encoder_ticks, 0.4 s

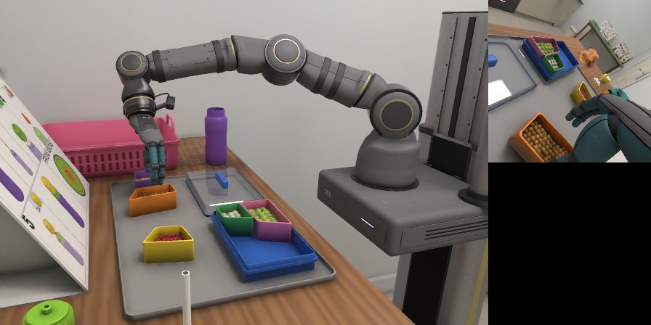R joints 31 62 36 44 5 88 -109, 572 -56 78, 7 1 -100, -13 99 0, 59, tips 13 4 105, 18 75 106, 3 76 105. Torso joints 489. Base. Camera 657 732 368, -31 -89 -32, -95 33 2
2400,2753,2455,2550,2106,3049,806,59,13,4,105,18,75,106,3,76,105,489,0,0,2048

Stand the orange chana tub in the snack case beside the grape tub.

2401,2758,2454,2558,2105,3038,802,59,13,4,105,18,75,106,3,75,106,489,0,0,2049
